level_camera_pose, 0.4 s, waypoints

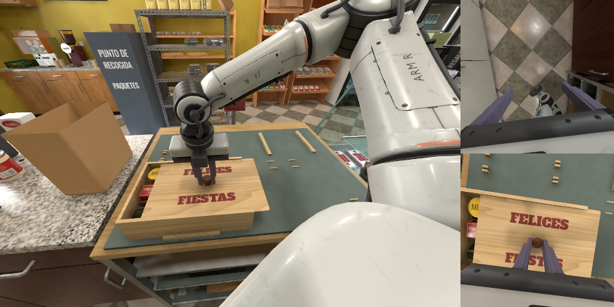R -71 352 319, -1 98 19, 100 -1 8, 27. L -451 380 -273, 0 100 0, -18 0 98, 128. Base. Head -40 38. Camera 473, 0 62 79, 100 0 0
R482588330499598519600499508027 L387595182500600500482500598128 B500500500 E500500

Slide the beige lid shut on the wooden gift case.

R472587329498598519600500509000 E502499
